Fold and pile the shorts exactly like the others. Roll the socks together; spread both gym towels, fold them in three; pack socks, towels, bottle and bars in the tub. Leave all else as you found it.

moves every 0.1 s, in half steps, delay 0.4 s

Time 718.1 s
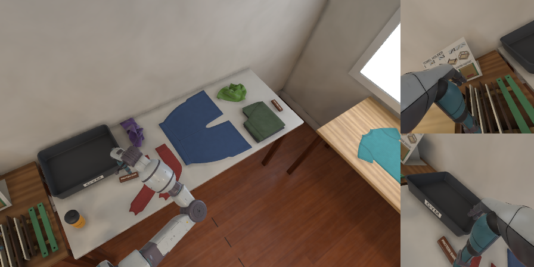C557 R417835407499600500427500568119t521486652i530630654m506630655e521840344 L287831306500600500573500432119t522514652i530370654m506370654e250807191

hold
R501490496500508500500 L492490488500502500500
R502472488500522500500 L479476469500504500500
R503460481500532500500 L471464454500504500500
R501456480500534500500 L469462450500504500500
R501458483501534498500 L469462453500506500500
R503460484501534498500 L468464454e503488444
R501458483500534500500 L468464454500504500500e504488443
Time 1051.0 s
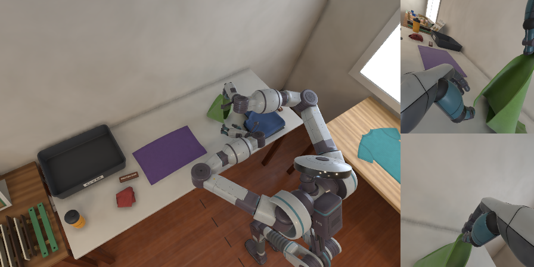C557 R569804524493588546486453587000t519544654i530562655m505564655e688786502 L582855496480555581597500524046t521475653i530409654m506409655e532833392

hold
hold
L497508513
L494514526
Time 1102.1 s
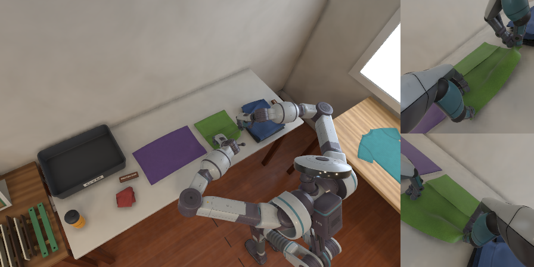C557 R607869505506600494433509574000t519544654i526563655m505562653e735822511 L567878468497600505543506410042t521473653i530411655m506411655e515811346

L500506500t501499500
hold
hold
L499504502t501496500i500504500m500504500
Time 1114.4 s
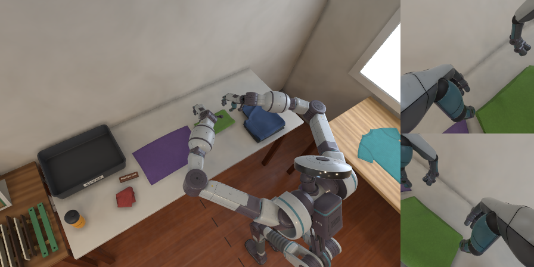C557 R583857541491599510430486570042t522527653i530589655m506590654e723819511 L530857516492598518538520410042t521473653i530410655m506411655e521804369

R519478474492496494500 L500478487e499484492
R508492491
L499502502498500499500
hold
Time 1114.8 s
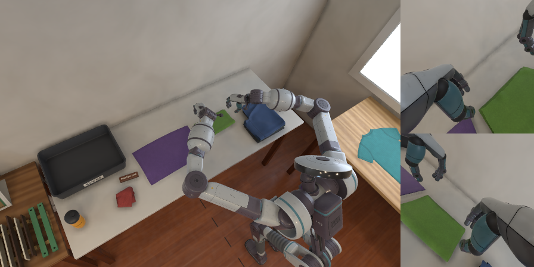C557 R590849532497600504426495567042t522527653i530589655m506590654e727813511 L530850511494599515534517407042t521473653i530410655m506411655e520800365

hold
hold
hold
hold
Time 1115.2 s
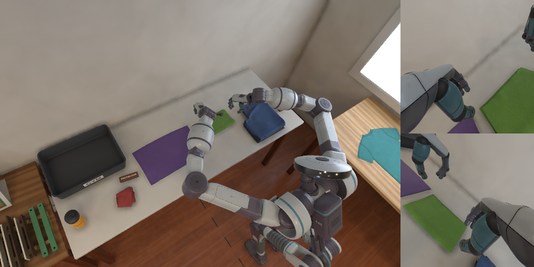C557 R593845527500600500425500566042t522527653i530589655m506590654e728812511 L530846509495599514532514406042t521473653i530410655m506411655e520798364

L501498498
L501498498
hold
hold
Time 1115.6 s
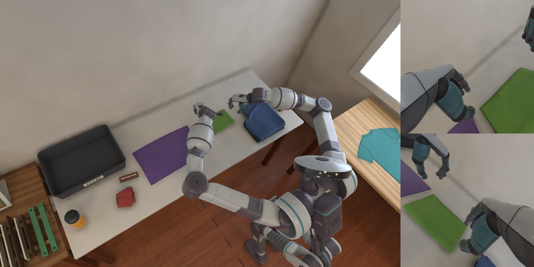C557 R593845527500600500425500566042t522527653i530589655m506590654e727812511 L530846509496599513532514406042t521473653i530410655m506411655e520798364

hold
B500502500
B501504500
B501508500
B502511500
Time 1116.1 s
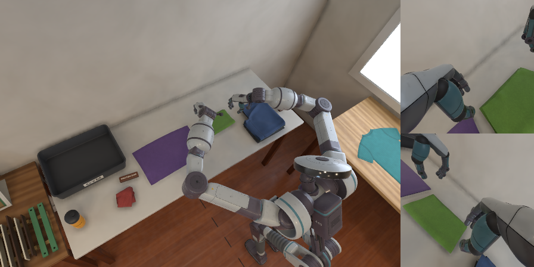C557 R593845527500600500425500566042t522527653i530589655m506590654e727812511 L531846509496599513532514406042t521473653i530410655m506411655e520798364

B502514500
B503517500
B503520500
B503523500
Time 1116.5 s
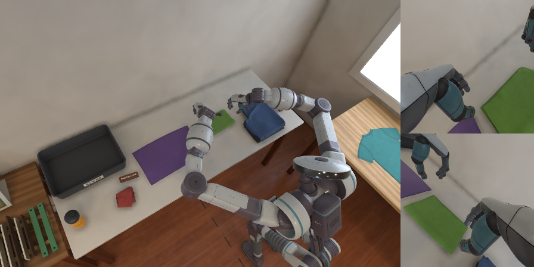C557 R591845527500600500425500566042t522527653i530589655m506590654e726812511 L529846508495599513532514406042t521473653i530410655m506411655e519798363

B504525500
B504528500
B505530500
B505532500
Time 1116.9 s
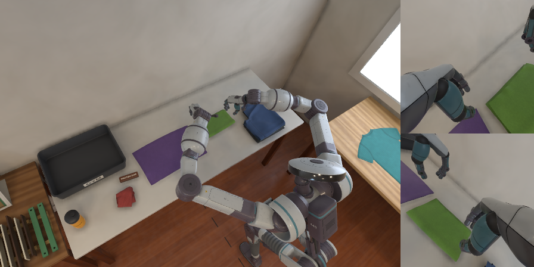C557 R584845523500600500425500566042t522527653i530589655m506590654e720812508 L522846505496599513532514406042t521473653i530410655m506411655e512798360

B505534500
B505535500
B506537500
B506538500
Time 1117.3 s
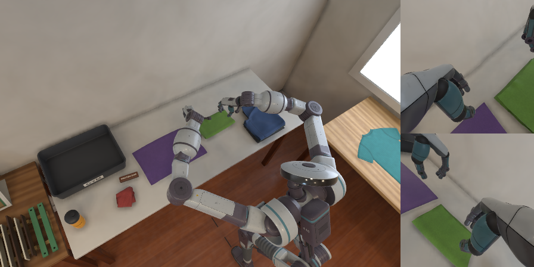C557 R573845518500600500425500566042t522527653i530589655m506590654e709812503 L510846500496599513532514406042t521473653i530410655m506411655e501798355

B506539500
B506540500
B506540500
B506540500
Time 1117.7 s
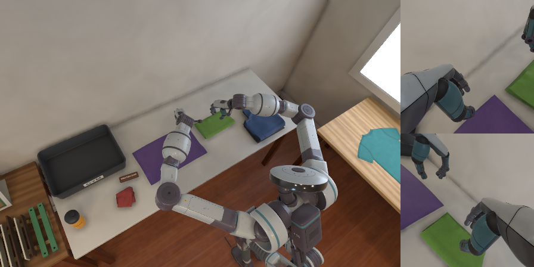C557 R559845511500600500425500566042t522527653i530589655m506590654e695812496 L496845493496599513532514406042t521473653i530410655m506411655e488798349

B506540500
B506540500
B506539500
B506538500
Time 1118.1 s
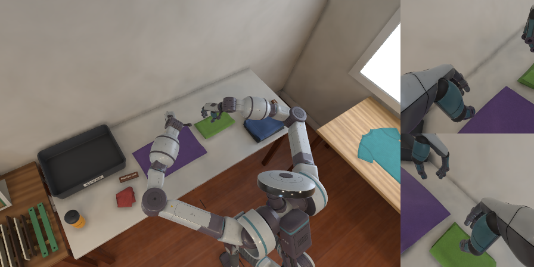C557 R543845504500600500425500566042t522527653i530589655m506590654e680812489 L481846485496599513532514406042t521473653i530410655m506411655e472798341

B506537500
B505536500
B505534500
B505532500
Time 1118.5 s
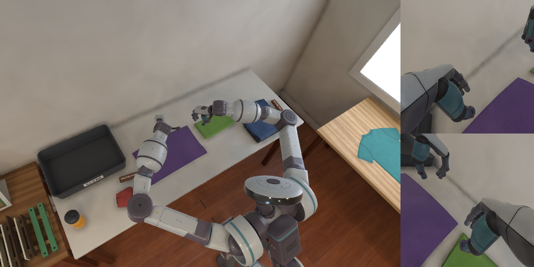C557 R528845497500600500425500566042t522527653i530589655m506590654e664812481 L465846478496599513532514406042t521473653i530410655m506411655e457798334

B505530500
B504528500
B504526500
B504523500
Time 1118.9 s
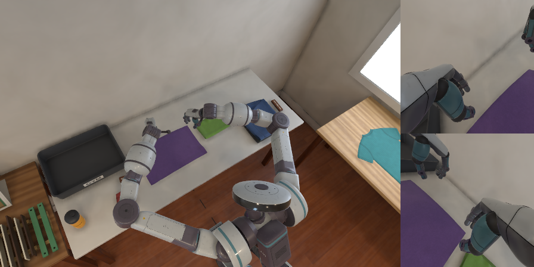C557 R514845490500600500425500566042t522527653i530589655m506590654e650812475 L451846472496599514532514406042t521473653i530410655m506411655e443798327

B503520500
B502517501
B502515500
B502512500
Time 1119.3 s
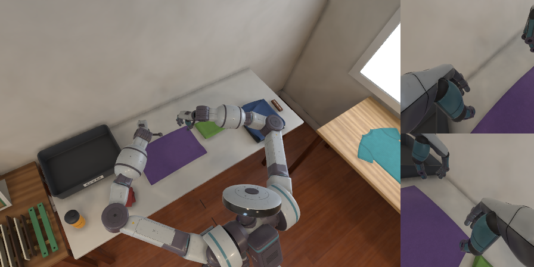C557 R503845485500600500425500566042t522527653i530589655m506590654e639812470 L441846467496599513532514406042t521473653i530410655m506411655e431798322

B501508500
B501505500
hold
hold
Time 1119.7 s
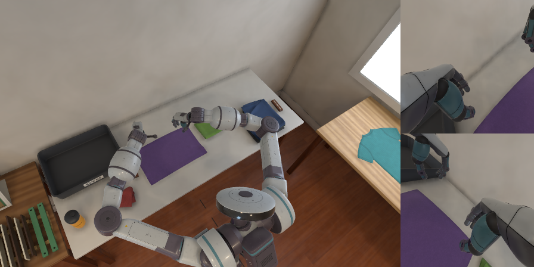C557 R497845482500600500425500566042t522527653i530589655m506590654e632812466 L434846463496599514532514406042t521473653i530410655m506411655e424798319

hold
hold
hold
R524504487500486500500i500499500 L526504519500514500500t500499500i500501500m500501500
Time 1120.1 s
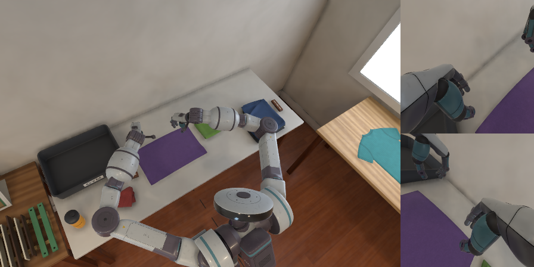C557 R495845481500600500425500566042t522527653i530589655m506590654e629812465 L432846463496599513532514406042t521473653i530410655m506411655e422798318

R549508473500472500500t500501500m500499500 L553508537497528500500
R563510470499466502500 L568510547496534502500e515504550
R564510471499464502500 L566508549496534502500i500501500e519504555
R560510470499464502500 L563510546497534500500e518510552
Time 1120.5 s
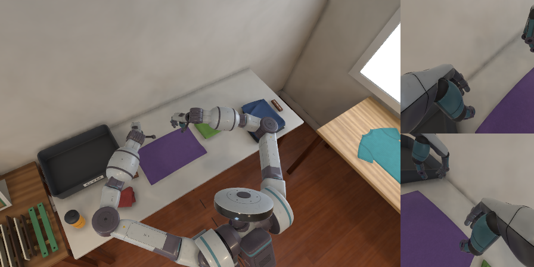C557 R496845481500600500424500565042t522527653i530589655m506590654e630812465 L433846463496599514532514406042t521473653i530410655m506411655e422798318

R557510467499466502500 L562510545498534499500e520514554
R560512467497466500500 L562510545498534499500
R561508468499464502500 L563510546497534500500
R561510468499464502500 L566512546497534500500
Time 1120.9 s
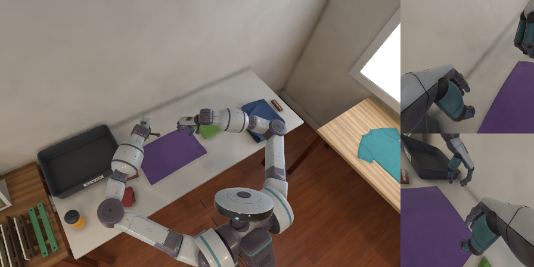C557 R509847475499600501410499544040t522528653i530588655m506589654e644815464 L447847473498599511507512401040t521473653i530412655m506412655e425799327

R557512470497466500500e555506481 L566512546497534500500e534520565
R541518477497468500500 L563518538497532500500e531522556
R526526485498470499500 L562524529497530500500e529524549
R516530490498470499500 L562530526497528500500e529528543
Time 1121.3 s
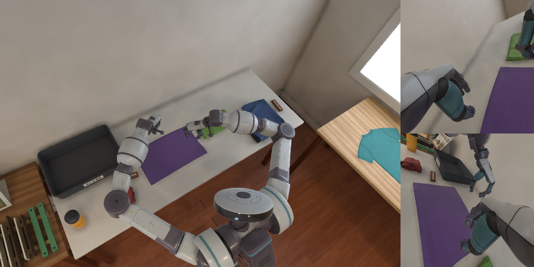C557 R521849468498600501402498520040t522528653i530588655m506589654e658818461 L460850483500600510482510402040t521473653i530412655m506412655e430803340

R515530492497470500500 L562532526497528500500e532528546
R516530493499472502500 L562530526497528500500e535528546
R518530492500472500500 L564530526497528500500e539528549
R518528489500472500500 L564528526497528500500e542526549
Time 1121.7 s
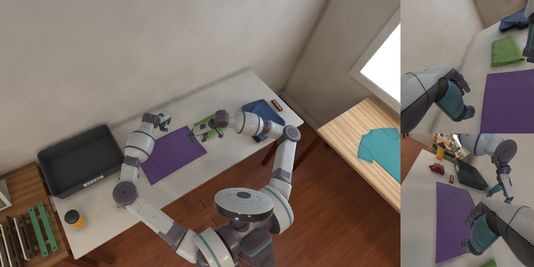C557 R529854464498600500400498497040t522528653i530588655m506589654e667820458 L474854490502600508459508409040t521473653i530412655m506412655e436808352

R515530489497472500500 L563530525498528499500e545526555
R515530492497472500500 L562530526497528500500
R515530492500472500500 L562528526499528502500
R516530490500472500500 L564530526499528502500
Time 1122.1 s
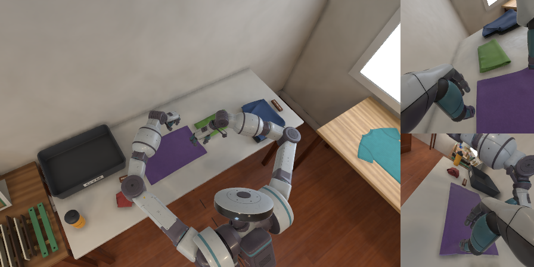C557 R532860462497600500403497476040t522528653i530588655m506589654e668824457 L487860496502600505441506419040t521473653i530412655m506412655e444813363

R516526490500474500500 L560528522497526500500
R510516495500484500500 L538518514497518500500
L512506505
hold
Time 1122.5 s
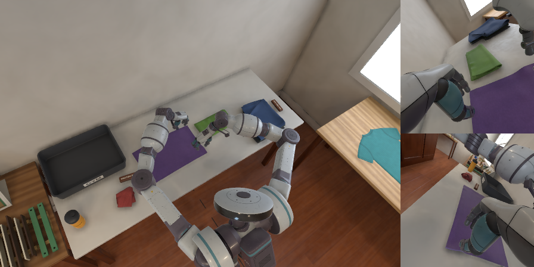C557 R536866460497600499410497456040t522528653i530588655m506589654e669828456 L500866501503600503426504433040t521473653i530412655m506412655e455819374

hold
L500500500
hold
R502502501 L502502501
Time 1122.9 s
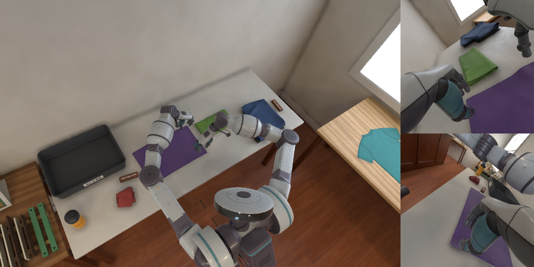C557 R537869459497600498415496448040t522528653i530588655m506589654e668830456 L507869504503600502419503442040t521473653i530412655m506412655e463822381

L500502503
R502500501
hold
hold
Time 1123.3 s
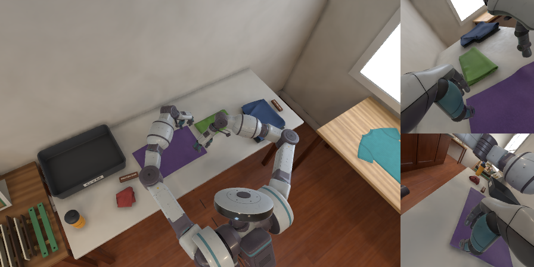C557 R537869459497600498415496448040t522528653i530588655m506589654e668830456 L507869504503600502419503442040t521473653i530412655m506412655e463822381

hold
R497518497499498502500 L501516498e497502495
R495536496 L500534497e495508493
R494544495497500503500 L500544497
R493540496 L498540499
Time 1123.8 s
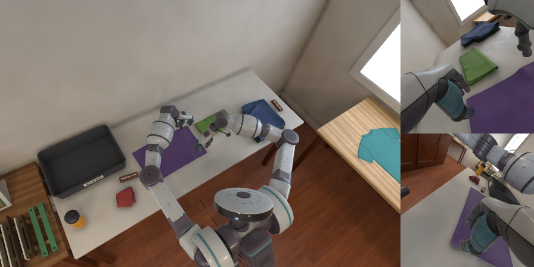C557 R538869459497600498415497448040t522528653i530588655m506589654e668830456 L507870504503600502419503441040t521473653i530412655m506412655e464822382

R497528497 L500528497
R498512499 L498514499
R501506498 L498506499
R501506498 L500506500
